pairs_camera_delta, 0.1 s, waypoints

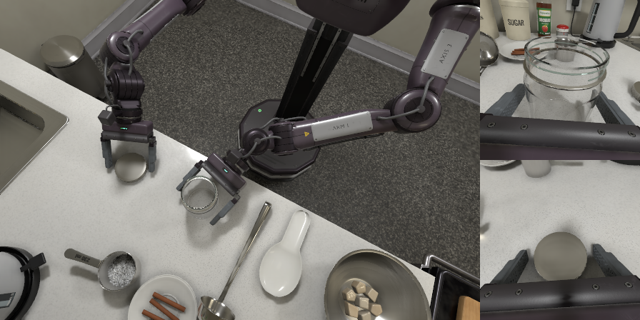R -294 13 658, -11 93 35, -99 -10 -4, 103. L -105 107 610, -68 73 -5, -72 -66 21, 110. Camera 652, 7 -38 -92

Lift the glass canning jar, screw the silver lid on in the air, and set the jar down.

R: position x=+0 y=-1 z=+0 rotation rx=+0.0 ry=+0.0 rz=+0.0 grip=-40 | L: position x=+0 y=+0 z=+0 grip=-40
